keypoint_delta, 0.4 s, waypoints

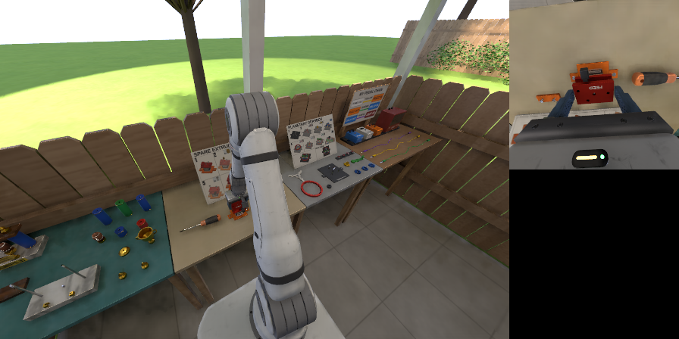R -84 689 542, -9 98 17, -89 0 -46, 76. Base. Camera 768, 0 65 76, 100 0 0

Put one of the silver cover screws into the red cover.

R500496500508500505491500496 B500500500
